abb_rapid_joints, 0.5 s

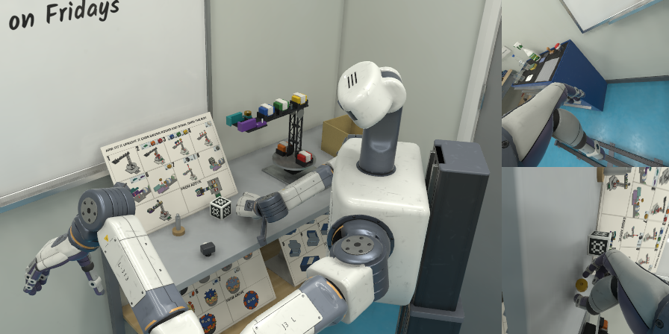R joints -3 63 -34 124 -12 -93 41, 386 -463 17, -11 -77 -63, 99 -14 0, 21, tips 15 22 124, 15 72 126, 6 43 74, -10 41 66, -21 39 59. L joints 80 55 -52 100 65 -91 36, 599 309 332, 0 0 -100, -100 0 0, 96, tips 15 12 123, 21 -106 124, 4 -106 125, -13 -107 122, -28 -104 102. Torso joints 630. Base. Camera 121 1047 1039, 16 -86 -48, -98 -19 1
T_ROB_R: MoveAbsJ [-3.2,63.5,-34.0,124.5,-12.1,-93.1,41.1], vmax, fine, tool0;
T_ROB_R: g_MoveTo 20.9;
T_ROB_R: Set_thumb [14.9,21.9,124.2];
T_ROB_R: Set_index [15.5,72.3,125.8];
T_ROB_R: Set_middle [6.3,43.5,74.1];
T_ROB_R: Set_ring [-9.7,40.7,65.6];
T_ROB_R: Set_little [-21.5,39.2,59.3];
T_ROB_L: MoveAbsJ [80.1,55.3,-52.4,99.6,65.2,-90.7,35.6], vmax, fine, tool0;
T_ROB_L: g_MoveTo 96.0;
T_ROB_L: Set_thumb [15.1,12.0,123.1];
T_ROB_L: Set_index [21.1,-105.6,124.2];
T_ROB_L: Set_middle [4.0,-106.2,125.3];
T_ROB_L: Set_ring [-12.5,-106.9,121.5];
T_ROB_L: Set_little [-28.1,-104.4,102.2];
Set_torso [630.3];
Set_base [0.0,0.0,0.0];

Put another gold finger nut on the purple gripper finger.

T_ROB_R: MoveAbsJ [-2.7,62.7,-34.7,124.1,-13.3,-93.8,40.3], vmax, fine, tool0;
T_ROB_R: g_MoveTo 14.2;
T_ROB_R: Set_thumb [14.9,25.9,124.2];
T_ROB_R: Set_index [14.5,66.2,124.8];
T_ROB_R: Set_middle [6.3,43.7,73.9];
T_ROB_R: Set_ring [-9.9,40.7,64.8];
T_ROB_R: Set_little [-21.2,38.8,59.0];
